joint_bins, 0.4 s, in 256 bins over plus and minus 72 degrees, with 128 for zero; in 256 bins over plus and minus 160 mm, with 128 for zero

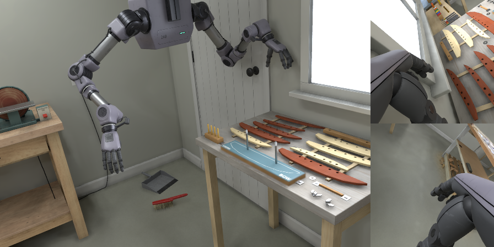R joints -38 48 100 5 -35 64, 299 -539 58, -1 0 -100, 88 -47 -2, 96, tips 15 -12 123, 26 105 124, 5 106 125, -16 106 122, -40 102 103. L joints 4 31 129 26 -92 19, 460 357 293, 1 0 -100, -100 0 -1, 96, tips 15 12 123, 26 -105 124, 5 -106 125, -16 -106 122, -40 -102 103. Torso joints 657. Base. Camera 1444 -1006 661, -75 55 -36, 63 77 -13

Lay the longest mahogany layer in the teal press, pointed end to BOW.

128 128 128 128 128 128 255 128 128 128 128 128 128 128 128 128 128 128 128 128 128 128 128 128 128 128 128 128 255 128 128 128 128 128 128 128 128 128 128 128 128 128 128 128 128 136 116 133
